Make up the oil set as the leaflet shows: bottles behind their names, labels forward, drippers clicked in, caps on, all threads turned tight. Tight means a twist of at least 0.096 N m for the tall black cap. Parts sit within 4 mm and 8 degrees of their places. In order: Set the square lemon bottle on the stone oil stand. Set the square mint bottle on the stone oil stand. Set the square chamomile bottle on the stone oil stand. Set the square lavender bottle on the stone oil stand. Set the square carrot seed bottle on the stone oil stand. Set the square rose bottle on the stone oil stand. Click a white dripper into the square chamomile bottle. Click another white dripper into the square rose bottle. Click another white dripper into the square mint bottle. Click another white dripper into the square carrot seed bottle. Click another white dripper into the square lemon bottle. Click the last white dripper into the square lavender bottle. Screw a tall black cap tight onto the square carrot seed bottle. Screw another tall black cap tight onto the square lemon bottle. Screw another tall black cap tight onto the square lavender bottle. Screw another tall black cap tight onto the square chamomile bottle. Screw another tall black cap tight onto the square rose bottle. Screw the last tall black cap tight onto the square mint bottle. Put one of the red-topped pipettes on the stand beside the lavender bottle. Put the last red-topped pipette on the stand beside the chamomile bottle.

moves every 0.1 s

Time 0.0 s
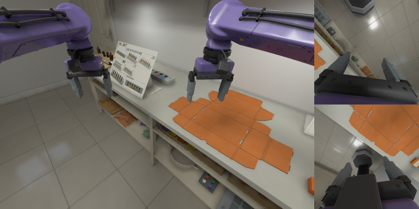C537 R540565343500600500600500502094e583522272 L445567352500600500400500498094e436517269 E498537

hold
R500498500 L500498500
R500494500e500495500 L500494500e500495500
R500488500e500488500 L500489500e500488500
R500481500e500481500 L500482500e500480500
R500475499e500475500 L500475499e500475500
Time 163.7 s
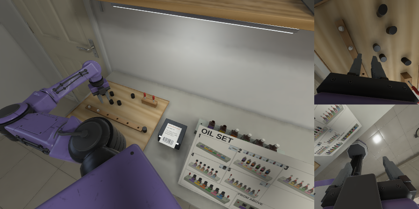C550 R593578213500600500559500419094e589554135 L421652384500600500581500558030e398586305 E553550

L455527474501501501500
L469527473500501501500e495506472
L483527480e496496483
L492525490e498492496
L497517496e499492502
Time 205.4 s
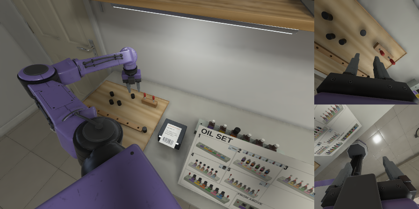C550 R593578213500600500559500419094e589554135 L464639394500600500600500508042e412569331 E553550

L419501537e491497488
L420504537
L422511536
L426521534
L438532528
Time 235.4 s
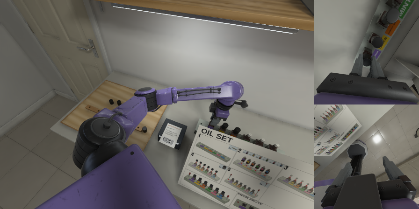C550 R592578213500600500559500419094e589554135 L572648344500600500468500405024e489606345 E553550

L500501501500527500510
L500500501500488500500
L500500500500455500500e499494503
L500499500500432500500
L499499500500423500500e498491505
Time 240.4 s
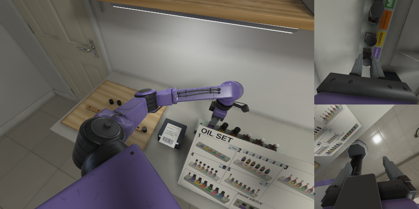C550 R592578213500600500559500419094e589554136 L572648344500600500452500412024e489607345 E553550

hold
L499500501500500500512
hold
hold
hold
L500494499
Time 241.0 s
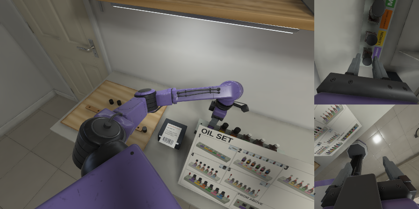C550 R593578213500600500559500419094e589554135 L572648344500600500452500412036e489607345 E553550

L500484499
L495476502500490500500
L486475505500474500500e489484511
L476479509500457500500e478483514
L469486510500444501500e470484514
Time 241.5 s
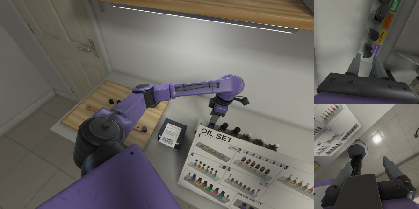C550 R592578213500600500559500419094e589554136 L568641345501600500472500404036e486602348 E553550

L465491512500436501500e465482514
L464496512499432501500e465483512
L466498511499431500506e463481511
L467499511500431500500e465484508
L469499510500431500500e467484506
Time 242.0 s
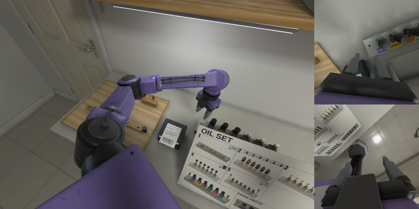C550 R592578213500600500559500419094e589554135 L555638350501600500559500419042e472595353 E553550

L469500510499431501500e469485504
L471500510499430501500e470485503
L471500510499430501500e471485502
L472500509500430501500e472484501
L472500509500431501500e471487499
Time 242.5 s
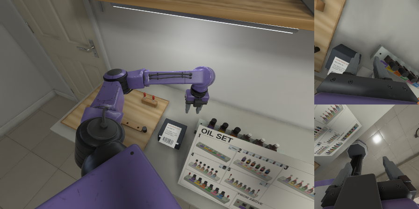C550 R592578213500600500559500419094e589554135 L543638354500600500600500503042e459589354 E553550

L473500509500431500500
L473500509500431500500
L473500509500430500500
L474500509499430500500
L474500509499430500500e475491494
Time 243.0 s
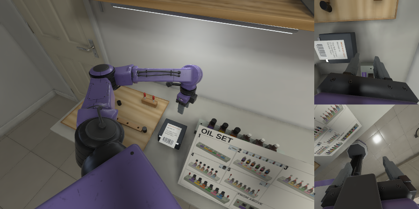C550 R592578213500600500559500419094e589554135 L532638358501600500554499584042e448584353 E553550

L474500509499431500500
L473500509499431501500
L473500509499431501500
L473500509500431501500
L472500509500431500500
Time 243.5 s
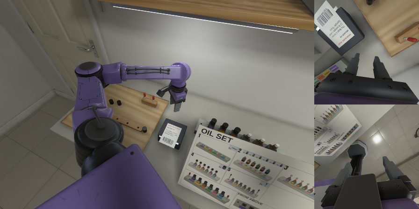C550 R593578213500600500559500419094e589554135 L522638361500600500462500592042e439579351 E553550

L472500509500431500500
L471500509500430500500
L471500509499430500500
L470500510499431500500
L469500511499431500500
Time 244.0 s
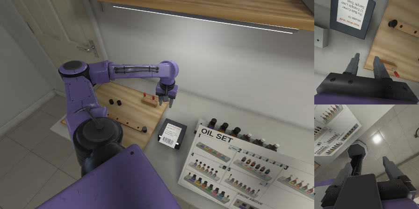C550 R593578213500600500559500419094e589554135 L510638365500600500402500521042e429576346 E553550

L468500511500431501500
Re500500500 L466500511500431501500e478487483
L464500512500431500500
L458500514500435500500
L451499517500442500500
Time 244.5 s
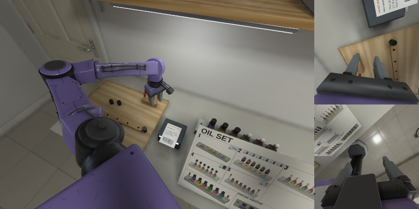C550 R592578213500600500559500419094e589554135 L496639370500600500426500432042e419571339 E553550

L439499521500457500500
L427500525500474500500
L418500527
L414500529
L412501529
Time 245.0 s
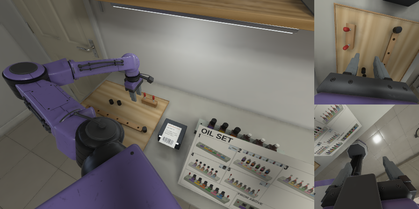C550 R593578213500600500559500419094e589554135 L468638380501600500458500409042e408564325 E553550

L412503529
L414509528
L417519527
L429531523
L446541518
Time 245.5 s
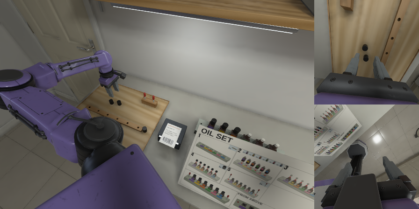C550 R593578213500600500559500419094e589554136 L435643392501600499458500409042e403565318 E553550

L467543511
L483537506
L495526502
L499514501
hold
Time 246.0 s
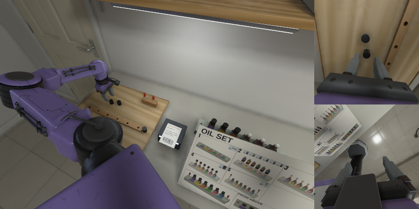C550 R592578213500600500559500419094e589554135 L426657394501600499457500410042e404568321 E553550

hold
hold
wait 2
L501500499
hold
L501500500
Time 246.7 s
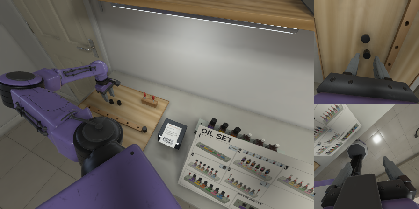C550 R593578213500600500559500419094e589554135 L426657395500600500457500410042e404568321 E553550

hold
hold
hold
hold
L500506499
L500512499
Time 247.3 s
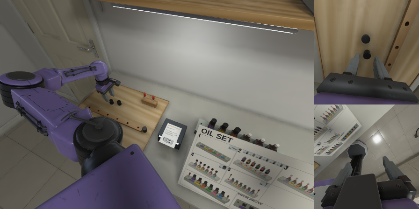C550 R593578213500600500559500419094e589554135 L426658395500600500457500410042e405568321 E553550

L500519499
L500522500
L500520500
L500516500
hold
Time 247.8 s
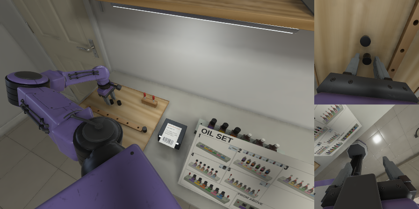C550 R593578213500600500559500419094e589554135 L426665394501600500457500410042e406570324 E553550

hold
hold
L501501500500500501500
hold
hold
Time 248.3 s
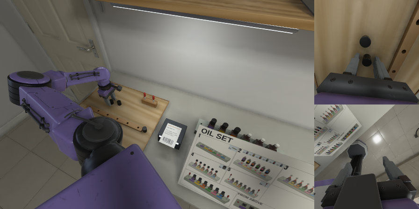C550 R593578213500600500559500419094e589554135 L427666395500600500457500410042e406570324 E553550

L500500500
L500499499500500500472
hold
hold
L500500500
L500495500
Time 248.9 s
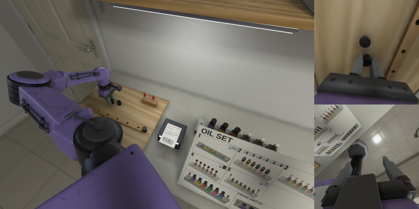C550 R593578213500600500559500419094e589554135 L427666394500600500457500410024e406570324 E553550

L500485500
L503469500500506500500
L507452501500516500500
L516440501500528500500
L528433502500540500500
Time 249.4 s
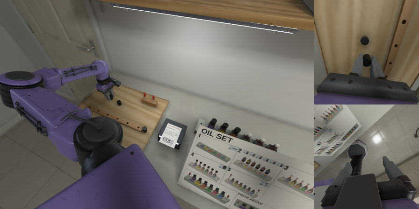C550 R593578213500600500559500419094e589554135 L429654395500600500446500416024e404568320 E553550

L543437503500550500500
L557446505499557500500e506505511
L567460506499561500500
L574474506499563500500
L576485506500564500500
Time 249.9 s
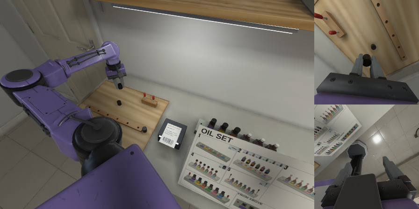C550 R593578213500600500559500419094e589554136 L450633396500600500403500476024e407569325 E553550

L578493506500564500500
L579497506500563500500
L580499506500563500500
L581500505500561500500
L581500506501558500500
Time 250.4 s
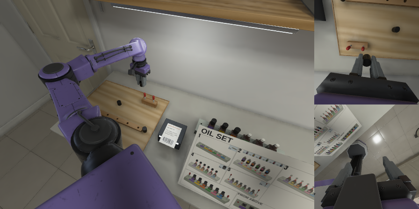C550 R593578213500600500559500419094e589554135 L482632398500600499420500560024e421574341 E553550

L577500505501551499500
L568500504501541499500
L554499503500530499500
L539499502500520500500
L525500502500512500500
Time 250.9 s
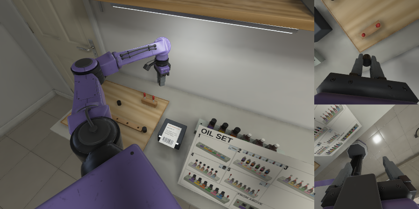C550 R592578213500600500559500419094e589554135 L507632400500600499464500593024e439576351 E553550

L513500501
hold
L501500500501501499500
hold
L500500500
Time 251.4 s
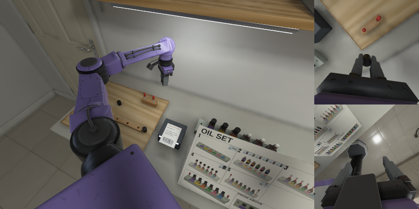C550 R593578213500600500559500419094e589554135 L511632400500600500470500595024e442576352 E553550

L500500500500500500500
hold
B500500496
B500500488
B500500477
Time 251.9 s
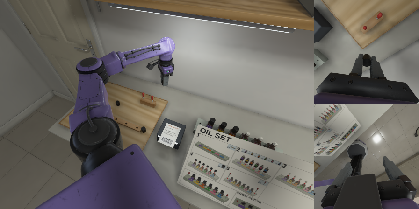C550 R593578213500600500559500419094e590554136 L511632400500600500470500595024e441576351 E553550

L501499499 B500500467
L502499499 B500500458
R501500498 B500500450
B500500443
L501500499 B500500436
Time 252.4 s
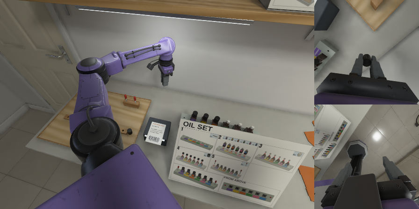C550 R593578213500600500559500419094e591554137 L511632400500600500470500595024e439576351 E553550

R499500499 B500500430
L501499499 B500500425
L501499500 B500500421
R500500499 L501499500 B500500417
B500500415
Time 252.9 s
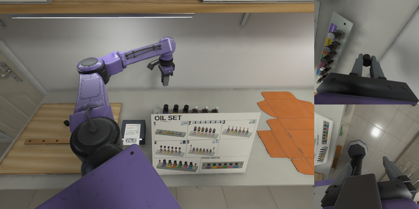C550 R592578213500600500559500419094e592555138 L511632400500600500470500595024e438576351 E553550

B500500414
B500500415
B500500416
B500500418
B500500421
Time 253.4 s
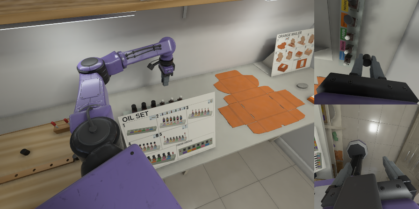C550 R592578213500600500559500419094e591555138 L512632400500600500470500595024e439577351 E553550

B500500426
B500500432
L499500500 B500500438
B500500445
B500500453
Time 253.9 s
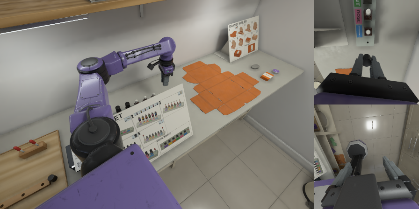C550 R592578213500600500559500419094e590555137 L511632400500600500470500595024e440576351 E553550

R500500501 L499500500 B500500462
L498500500 B500500471
B500500480
B500500489
R499500501 L498500501 B505500497
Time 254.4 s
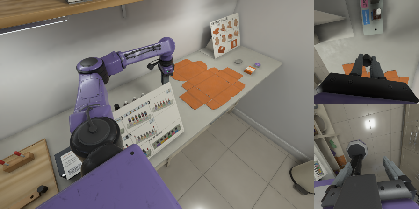C550 R593578213500600500559500419094e589555135 L511632400500600500470500595024e442576352 E553550

B517500501
R501500502 B533500501
B546500500
B555500500
B558500500
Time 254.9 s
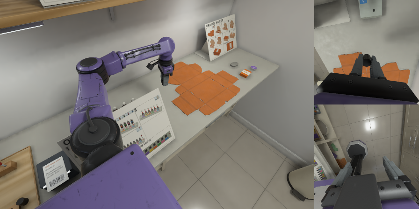C550 R592578213500600500559500419094e586554133 L511632400500600500470500595024e439576350 E553550

B555500500
B546500500
B533500500
B517500500
L497498497 B504500503
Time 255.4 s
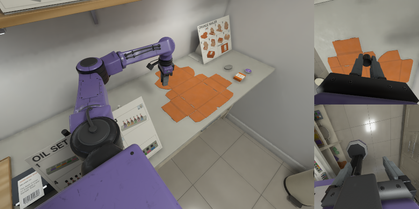C550 R592578213499600500559500419094e588554134 L510632400499600500470500595024e441576351 E553550

B499500511
B499500522
B500500533
R502501504 L501502503 B500500542
L500502502 B500500550
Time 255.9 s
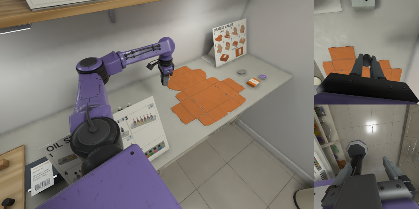C550 R592578213500600500559500419094e587554133 L510632400500600500470500595024e444576353 E553550

B500500558
R498499499 L497499499 B500500565
B500500572
L499500500 B500500577
R501500501 B500500580
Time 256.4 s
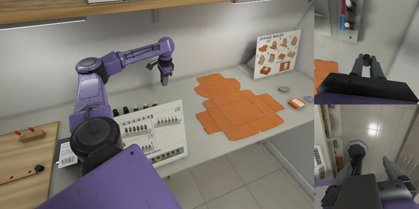C550 R593578214500600500559500419094e586554133 L510632400500600500470500595024e445576353 E553550

L499500500 B500500583
B500500585
B500500585
R499500500 B500500584
B500500582
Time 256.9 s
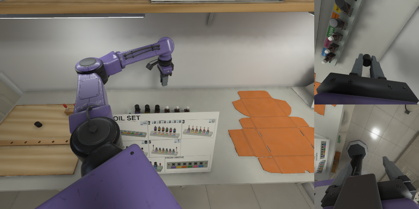C550 R593578214500600500559500419094e587554133 L510632400500600500470500595024e445576353 E553550

B500500579
B500500575
B500500569
B500500562
L501500500 B500500555
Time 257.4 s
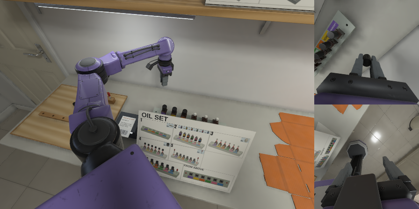C550 R593578214500600500559500419094e588554133 L510632400500600500470500595024e444576352 E553550

B500500547
B500500538
R500500499 L501499499 B500500527
R500500498 L501499499 B500500518
L502499499
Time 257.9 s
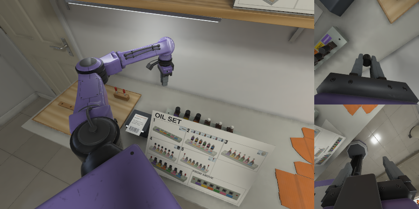C550 R592578213500600500559500419094e589554135 L510632400500600500470500595024e442576352 E553550

hold
hold
L501500500
hold
hold
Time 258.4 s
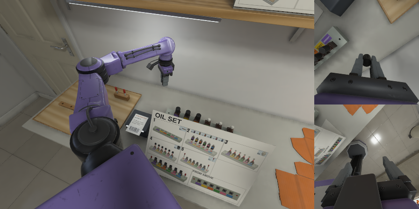C550 R592578213500600500559500419094e589554135 L511632400500600500470500595024e442576352 E553550

hold
hold
L508500494
L517500487
L532501475
L543501466500501500500
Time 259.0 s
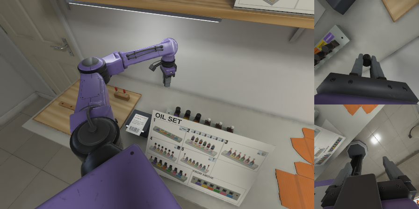C550 R592578213500600500559500419094e589554135 L515632397500600500470500595024e444576352 E553550

L555501456500502500500
L562501451500503500500e535502508
L566502448500504500500e542504508
L567502447500504500500e548504507
L567502447500505499500e553502505
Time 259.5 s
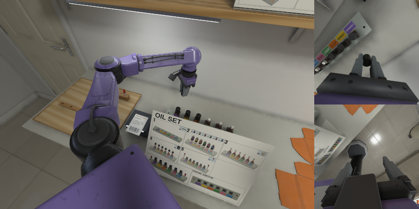C550 R592578213500600500559500419094e589554135 L539633378499600501473499596024e458577356 E553550

L567502447500505499500e555500502
L568501446499505499500e559500498
L567501446500505499500e562501493
L568500447500505499500e564501489
L567501447500505499500e566502483
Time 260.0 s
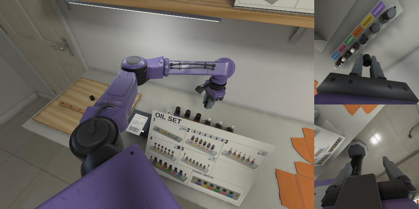C550 R592578213500600500559500419094e589554135 L566633356500600500480500598024e482577354 E553550

L565504448500504500500e564502478
L562504451500504499500e562502474
L553510458e552505474
L543514466500502499500e543507475
L527518479e528510482
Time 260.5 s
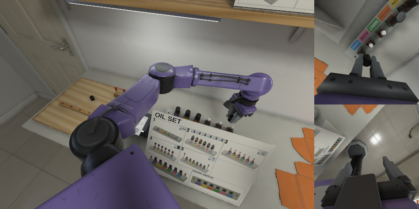C550 R592578213500600500559500419094e589554136 L589635338499600500485500599024e505578345 E553550

L514518489
L504514497
hold
hold
hold
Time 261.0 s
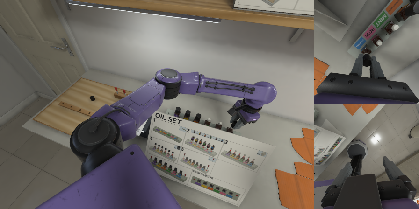C550 R592578213500600500559500419094e589555135 L593641335500600500485500599024e509581342 E553550

hold
hold
Le502491500
L500500500e503479500
Re500501500 Le503470499
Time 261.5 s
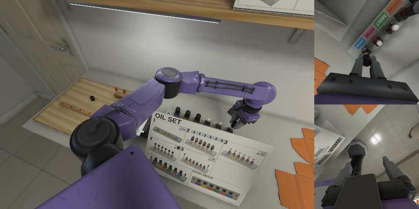C550 R592579213500600500559500419094e589555135 L593641335500600500485500599024e509579342 E553550

Le503466497
Le504467495
Le506466492
Le507468490
Le508469488
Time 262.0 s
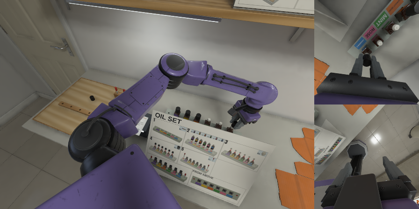C550 R592578213500600500559500419094e589554135 L593641334500600500485500599024e511566340 E553550

hold
L500499501
hold
hold
hold
